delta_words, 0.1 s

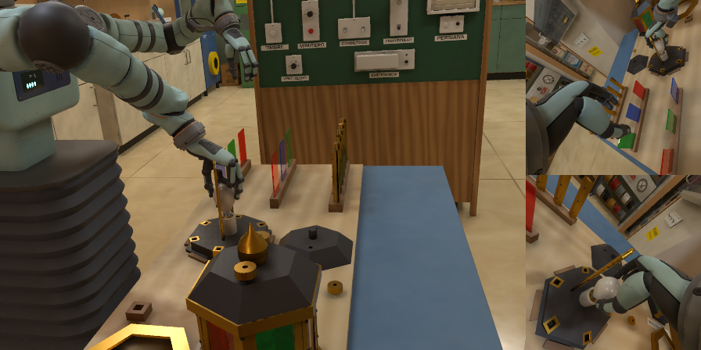R -104 372 904, 0 100 0, 93 0 -38, 27, tips 13 12 105, 12 65 105, 5 37 54. L -70 203 1240, 0 100 -1, -64 1 77, 42, tips 12 -12 105, 17 -67 106, 3 -66 105. Base. Camera 491, -3 35 94, 100 8 0

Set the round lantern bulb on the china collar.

R left 1 close 15t500503500i500497500m500499501 L right 0 close 1t500500500i500500500m500501500 B500500500
